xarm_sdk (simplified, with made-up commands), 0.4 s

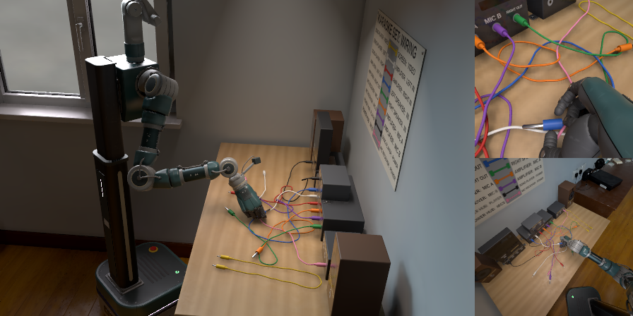R 230 -565 790, 53 -4 -85, -34 -92 -17, 13, tips 17 27 106, 17 67 108, 7 43 75, -10 40 66, -22 39 59. Base. Camera -792 -1572 1767, 59 67 -46, 76 -65 2
arm.set_servo_cartesian([230.1, -565.2, 790.5, -168.4, -29.9, -26.3])
arm.set_gripper_position(113)
arm.move_thumb(17.2, 27.2, 106.3)
arm.move_index(17.3, 66.5, 107.6)
arm.move_middle(6.6, 43.3, 74.6)
arm.move_ring(-9.9, 40.2, 66.2)
arm.move_little(-21.5, 38.9, 59.1)
base.move(0.0, 0.0, 0.0)

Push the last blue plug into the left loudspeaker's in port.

arm.set_servo_cartesian([229.9, -564.8, 777.9, -168.5, -30.0, -26.3])
arm.move_thumb(17.1, 27.1, 106.3)
arm.move_index(16.8, 66.8, 107.5)
arm.move_middle(6.6, 43.1, 74.3)
arm.move_ring(-9.9, 40.4, 65.5)
arm.move_little(-21.4, 39.5, 59.0)
base.move(-0.1, -0.1, 0.0)
